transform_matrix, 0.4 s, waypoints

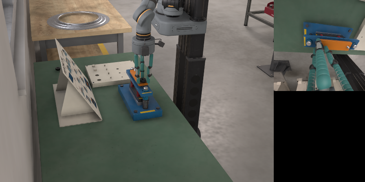R 334 557 166, 0 0 -100, 81 -58 0, 37. Base. Camera 643 1928 879, -18 -86 -48, -98 20 1
matrix: 0.581 0.814 -0.004 0.334 0.814 -0.581 0.000 0.557 -0.002 -0.003 -1.000 0.166; gripper: 0.037
base: 0.000 0.000 0.000

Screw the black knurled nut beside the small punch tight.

matrix: -0.238 0.971 -0.003 0.334 0.971 0.238 -0.002 0.557 -0.001 -0.004 -1.000 0.166
